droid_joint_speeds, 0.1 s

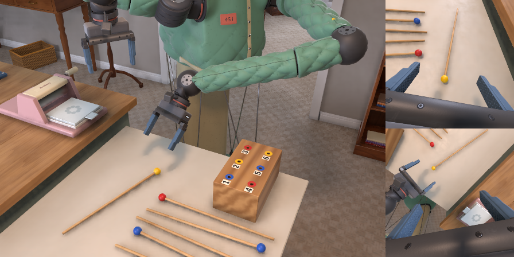R joints 51 115 -39 132 -69 91 -156, 402 -579 1193, 0 0 -100, 0 -100 0, 110. L joints 87 -10 -106 109 -141 53 -110, 438 -466 919, 24 -66 -72, -94 -34 0, 110. Torso joints 684. Camera 1373 -795 1635, -74 36 -57, 44 90 -1

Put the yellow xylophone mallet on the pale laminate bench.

done
